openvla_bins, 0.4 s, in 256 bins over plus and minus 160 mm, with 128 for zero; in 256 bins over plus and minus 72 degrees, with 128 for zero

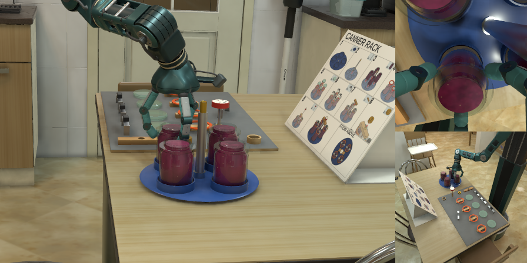R -51 3 1390, -5 95 30, -57 22 -79, 64, tips 0 -41 152, 34 20 152, -36 21 152. Base. Camera 509, 5 -95 -30

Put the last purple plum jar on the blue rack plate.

129 113 123 127 128 127 151 128 119 128 136 132 128 120 132 128 128 128 128
